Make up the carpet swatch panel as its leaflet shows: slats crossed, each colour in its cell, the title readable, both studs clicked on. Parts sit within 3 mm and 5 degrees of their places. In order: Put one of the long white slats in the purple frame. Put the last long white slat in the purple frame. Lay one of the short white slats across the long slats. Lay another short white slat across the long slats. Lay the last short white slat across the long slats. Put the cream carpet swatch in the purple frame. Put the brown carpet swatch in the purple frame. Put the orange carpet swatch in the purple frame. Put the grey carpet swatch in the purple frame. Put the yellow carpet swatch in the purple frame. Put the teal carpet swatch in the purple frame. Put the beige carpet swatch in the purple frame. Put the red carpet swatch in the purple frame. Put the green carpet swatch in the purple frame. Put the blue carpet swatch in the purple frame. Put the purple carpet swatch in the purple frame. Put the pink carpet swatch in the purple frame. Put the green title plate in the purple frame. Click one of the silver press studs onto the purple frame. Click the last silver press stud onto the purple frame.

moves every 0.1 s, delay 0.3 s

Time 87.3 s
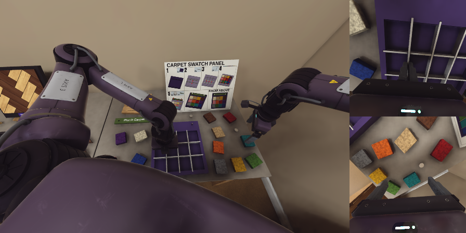C555 R586628316500600500541500591110e612528252 L487650301499600501600501507003e428550328 E522555

hold
hold
L500499499500500500500
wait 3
L500500499500500500515
L500500499500500500513
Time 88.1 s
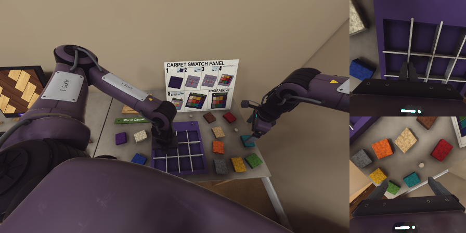C555 R586628316500600500541500591110e612528252 L487651301499600500600501507003e427550328 E522555

hold
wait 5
L500497499
L500490499501499499500
L496482501501498499500
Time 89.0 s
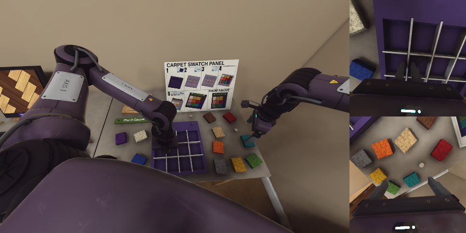C555 R586628316500600500541500591110e612528252 L487651301499600500600501507016e427550328 E522555

L486475507500494500500
L476472513500490500540
L466476519500489500540
L460483522500489500540
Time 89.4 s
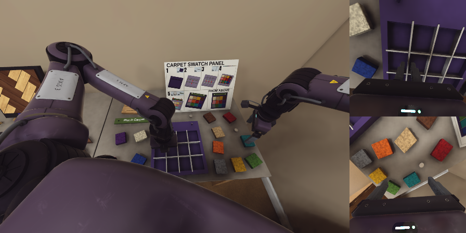C555 R586628316500600500541500591110e611528252 L485645301500600501600500510016e425548328 E522555

L458489523499489500540
L458492523499488500540
L459495523500489501540
L464498521501490501528
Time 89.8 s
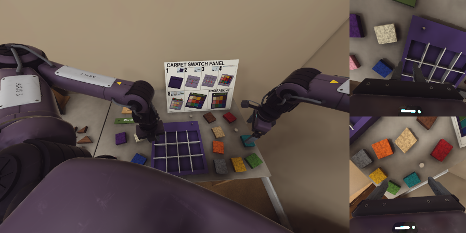C555 R586628316500600500541500591110e612528252 L471636310500600501596499526034e404545317 E522555

L473502515501492500500
L481506510500494500500
L491508504
L498508500
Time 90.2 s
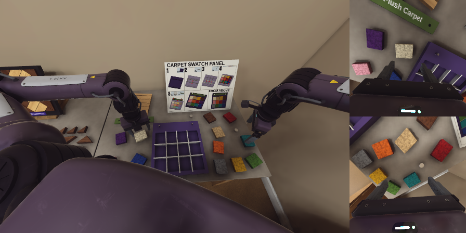C555 R586628316500600500541500591110e612528252 L454635320501600500591499542079e387549300 E522555

L501507499
L501506499
L501504499
L500502499
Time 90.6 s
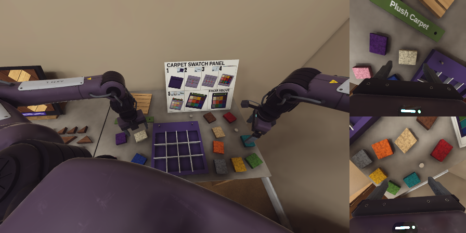C555 R586628316500600500541500591110e612528252 L450638322501600500589500545084e384551296 E522555

hold
hold
hold
hold
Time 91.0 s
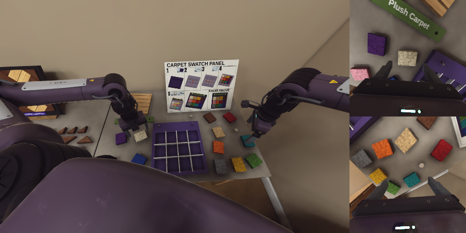C555 R586628316500600500541500591110e612528252 L450640322500600500589500545084e385551297 E522555

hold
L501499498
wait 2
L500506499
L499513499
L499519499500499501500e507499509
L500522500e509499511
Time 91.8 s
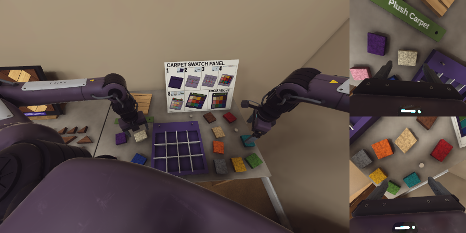C555 R586628316500600500541500591110e612528252 L450640322500600500589499545084e385551297 E522555

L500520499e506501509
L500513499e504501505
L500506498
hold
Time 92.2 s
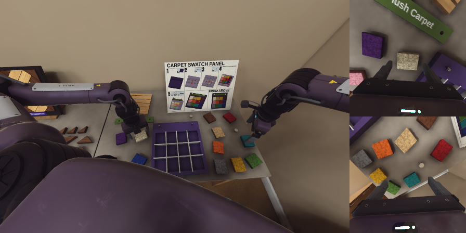C555 R586628316500600500541500591110e612528252 L450649322499600500589501546084e387551300 E522555

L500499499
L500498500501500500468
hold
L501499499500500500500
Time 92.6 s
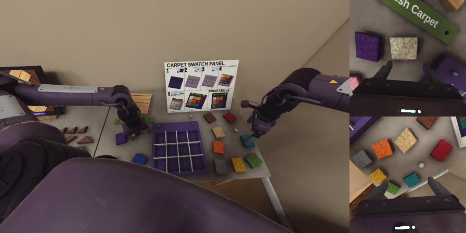C555 R586628316500600500541500591110e612528252 L450653322499600500589501546084e387552301 E522555

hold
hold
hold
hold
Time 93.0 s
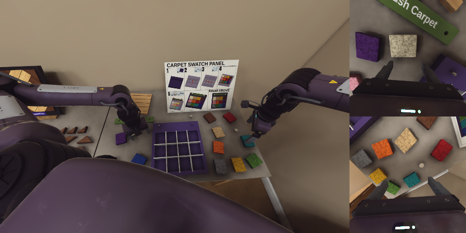C555 R586628316500600500541500591110e612528252 L450652322500600500589500546071e387552301 E522555

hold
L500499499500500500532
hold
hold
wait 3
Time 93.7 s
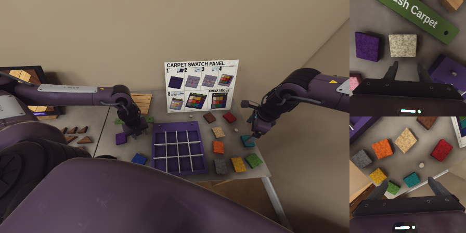C555 R586628316500600500541500591110e612528252 L450652322500600500589500546052e387552301 E522555

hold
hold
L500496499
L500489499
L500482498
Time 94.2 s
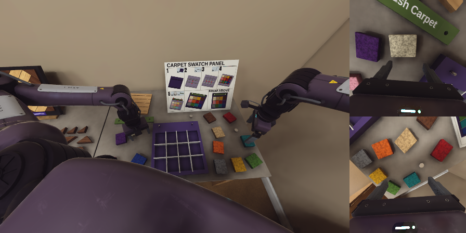C555 R586628316500600500541500591110e612528252 L450652322500600500589500546084e387552301 E522555

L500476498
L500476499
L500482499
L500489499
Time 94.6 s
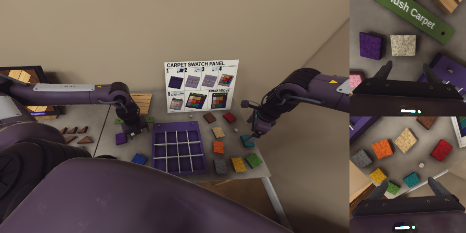C555 R586628316500600500541500591110e612528252 L450648322500600500589500546084e386551299 E522555

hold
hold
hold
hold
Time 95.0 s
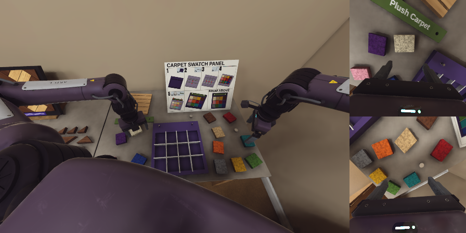C555 R586628316500600500541500591110e612528252 L450640322500600500589500546084e385551297 E522555

hold
L496500504500499500500
L489501511500498500500
L482506518500496500500
L478512520500495500500
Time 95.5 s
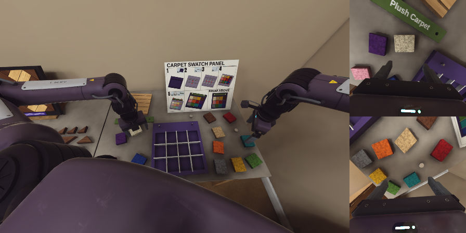C555 R586628316500600500541500591110e612528252 L450640323500600500589500546084e385551297 E522555

L484519514500495500500
L493522507501496500500
L498519502
L500514499
